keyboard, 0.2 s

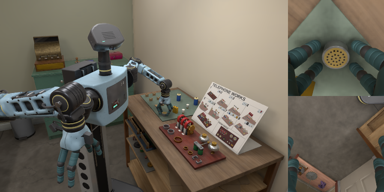R -192 423 445, 0 100 1, 38 -1 92, 112, tips 19 -66 131, 19 66 131, -19 66 131, -19 -66 131. L 146 700 1253, -1 100 0, -91 -1 41, 40, tips 19 28 131, 19 -28 131, -19 -28 131, -19 28 131. Base. Camera 735, 0 41 91, 100 1 0

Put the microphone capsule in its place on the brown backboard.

L> x1 thumb 0 -3 0 index 0 3 0 middle 0 3 0 ring 0 -3 0
